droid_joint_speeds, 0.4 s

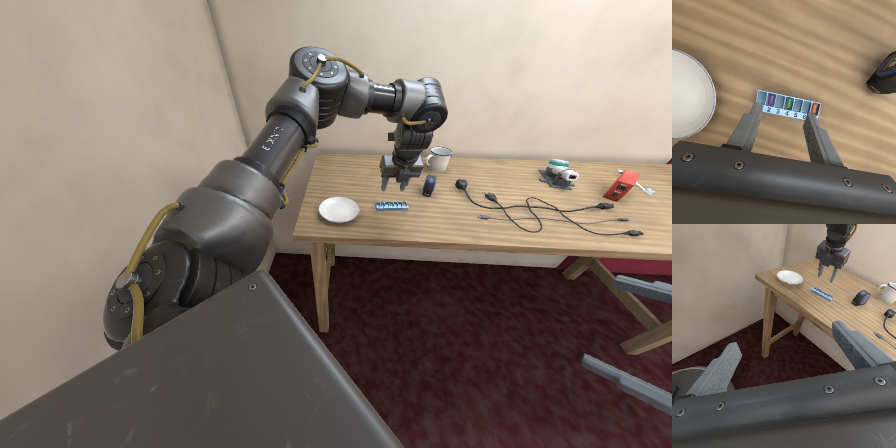R joints 65 42 -37 127 -61 12 -113, 448 -68 215, 6 92 -38, 93 9 36, 110. L joints 114 32 -124 76 -76 5 1, 653 413 94, 22 27 -94, 77 -63 0, 50. Torso joints 592. Camera 105 63 494, 49 56 -67, 76 -66 0

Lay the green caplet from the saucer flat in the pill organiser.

[0.00, 0.00, 0.00, 0.00, 0.00, 0.00, 0.00, 0.00, 0.26, 0.00, -0.17, 0.23, 0.01, 0.15, 0.14, 0.55, -0.001]
